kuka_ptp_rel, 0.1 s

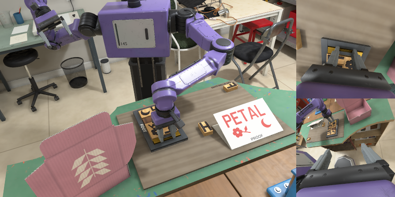R joints 153 120 83 142 -16 -115 -131, 292 -299 319, 50 55 -66, 58 -79 -22, 94. L joints 81 36 96 79 -62 -109 -74, 583 187 43, 0 0 -100, 47 -88 0, 39. Torso joints 727. Base. Camera 1216 275 738, -77 -17 -62, -15 98 -10

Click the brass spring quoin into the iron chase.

L: PTP_REL {A1 0.25, A2 0.05, A3 0.00, A4 0.10, A5 0.30, A6 -0.28, A7 0.18}
L: GRIP(29.1)
